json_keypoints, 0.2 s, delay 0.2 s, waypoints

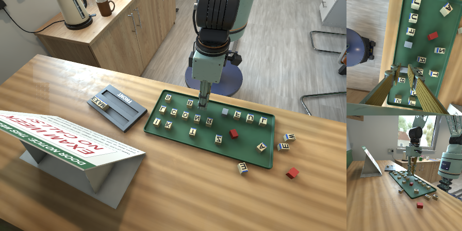R 749 50 52, 0 0 -100, 100 4 0, 27. Camera 1179 107 592, -51 -23 -83, -33 94 -5
{"arm": {"points": [748.7, 50.3, 172.3, 725.8, 49.4, 52.2, 772.5, 51.4, 52.4]}}

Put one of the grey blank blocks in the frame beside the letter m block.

{"arm": {"points": [762.2, 11.1, 205.7, 743.8, 10.4, 85.7, 780.8, 12.0, 85.8]}}
